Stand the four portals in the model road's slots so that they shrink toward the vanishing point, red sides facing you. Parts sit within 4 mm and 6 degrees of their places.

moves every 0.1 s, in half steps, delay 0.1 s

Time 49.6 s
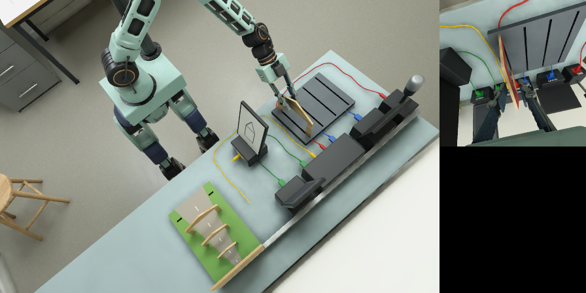C564 R516752398538578450579500561031e433630440

hold
hold
hold
hold
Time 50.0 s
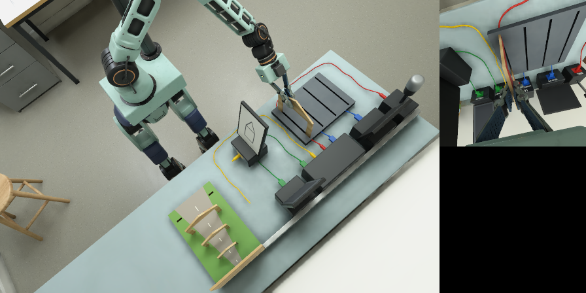C564 R516752398538578450579500561005e433630440

hold
hold
R500482500
R500462500
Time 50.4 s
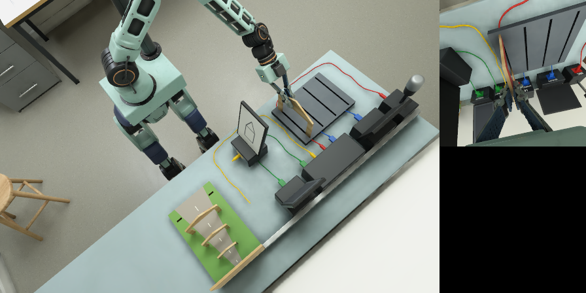C564 R516752398538578450579500562005e433630440

R500442498
R501426494
R503410488502496500500
R504396481502490502500
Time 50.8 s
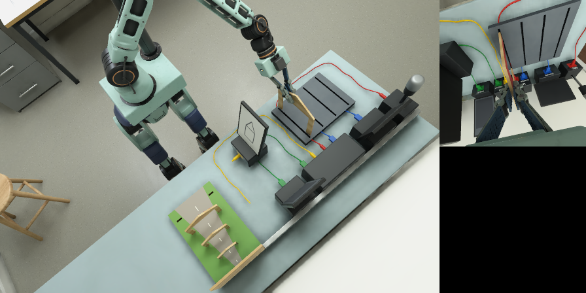C564 R516741398538578450579500562005e427623435

R501392472502486502500
R500392468502484504500
R500394462502482504500
R497396458502480504500
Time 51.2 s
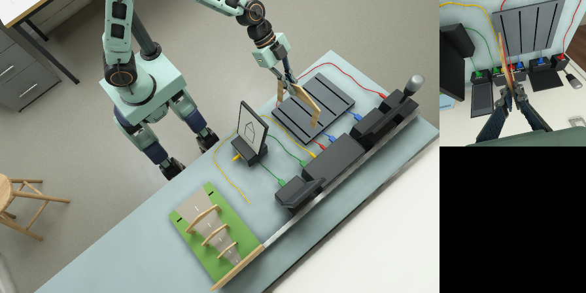C564 R516718393542579456573500569005e414613424

R493400455504478504500
R486402449505476506500
R479406442503474508500
R475416438503470508500
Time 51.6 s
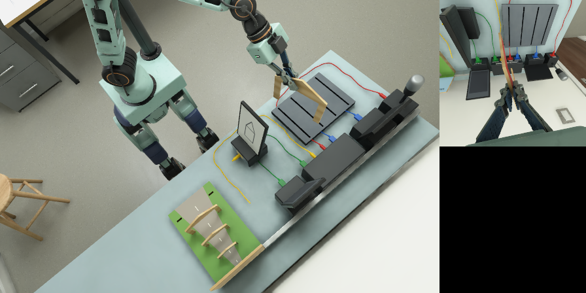C564 R514696383545582466561499579005e400608415

R466428433503468508500
R456438428503466508500
R446456428503466506500
R438472426501466506500
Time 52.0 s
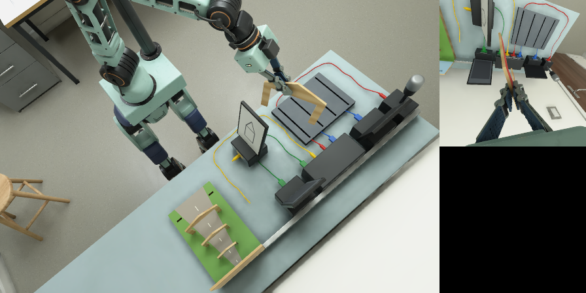C564 R506680368547586479541500591005e391606411

R429492425501466506500
R424506428500466504500
R420522430498466502500
R418530435498468500500
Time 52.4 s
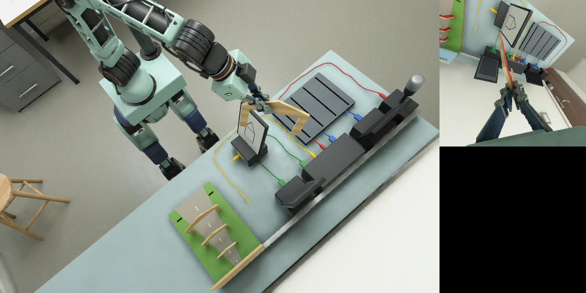C564 R491677353548587492517499598005e386605409

R419540439500470500500
R419548441500472498500
R419556445500474498500
R418558449500476498500
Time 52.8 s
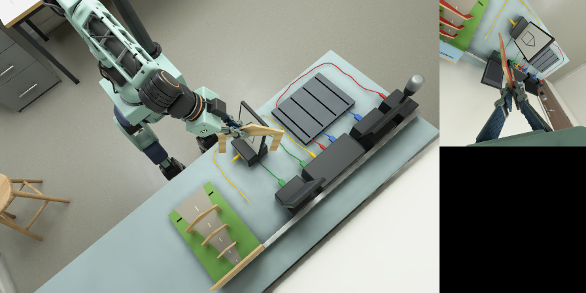C564 R473685340550587503495499600005e385605405

R420560451500476496500
R420564453500476496500
R420566454500478496500
R423566458500480496500
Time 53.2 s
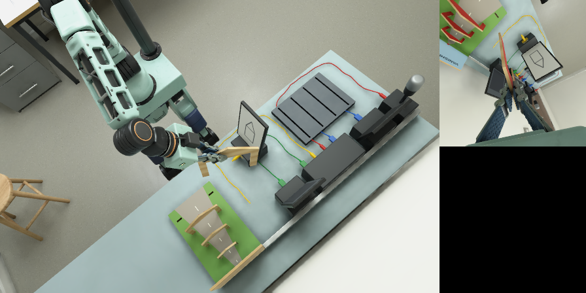C564 R456698329551585513477499597005e387607396

R423568460502480496500
R423572460502478496500
R425574460501480494500
R423574460501480494500
